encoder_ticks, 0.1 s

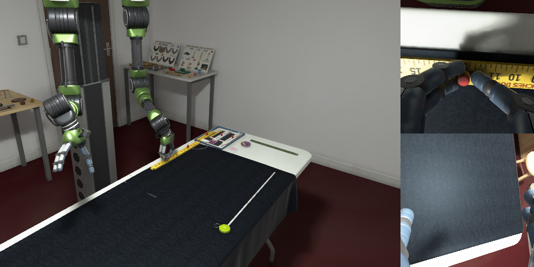R joints 40 11 103 27 -106 43, 520 -532 309, 47 -40 -79, 0 -89 46, 126, tips 0 -75 146, 12 74 147, -12 74 147. L joints -26 -6 79 -34 -90 -61, 367 141 31, 0 -5 -100, 4 100 -5, 9, tips 0 13 145, 12 -11 146, -12 -15 147. Torso joints 767. Base. Camera 1460 -1109 903, -52 75 -40, 81 58 3
2507,2177,3225,2353,838,2540,126,0,-75,146,12,74,147,-12,74,147,1750,1978,2951,1666,1022,1356,9,0,13,145,12,-11,146,-12,-15,147,767,0,0,2048

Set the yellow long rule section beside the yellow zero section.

2507,2177,3225,2353,838,2540,126,0,-75,146,12,74,147,-12,74,147,1751,1979,2953,1666,1022,1353,20,0,20,146,12,-18,146,-12,-17,147,767,0,0,2048
